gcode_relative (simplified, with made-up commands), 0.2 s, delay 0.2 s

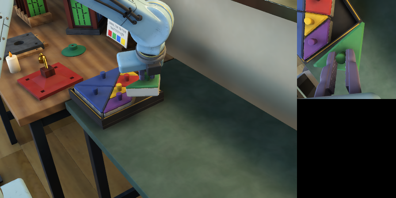R 551 187 127, 17 42 -89, 92 -38 0, 15. Camera 135 -497 600, 42 71 -56, 83 -55 -8

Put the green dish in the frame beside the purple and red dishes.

G91 G1 X-5.2 Y9.8 Z-0.2 A0.0 B0.0 C7.9 S0.0
